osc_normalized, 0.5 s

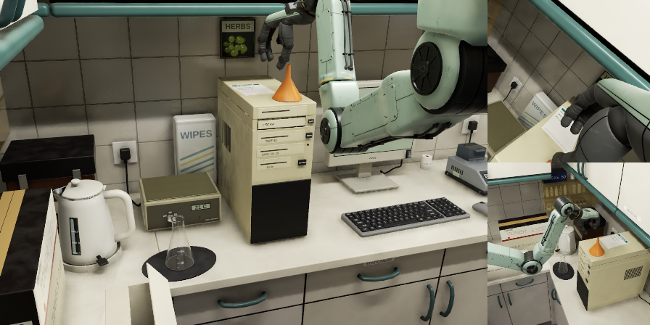R 572 -478 560, 21 -12 -97, 87 -44 24, 39, tips 19 27 149, 31 85 150, 8 85 150, -13 48 80. Camera 60 656 758, 43 -82 -38, -88 -47 1

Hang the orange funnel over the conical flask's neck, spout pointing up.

[-0.184, -0.276, 0.033, 0.024, -0.009, -0.066, 0.32, 0.000, 0.000, 0.000, 0.000, 0.000, 0.000, 0.000, 0.000, 0.000, 0.000, 0.000, 0.000]
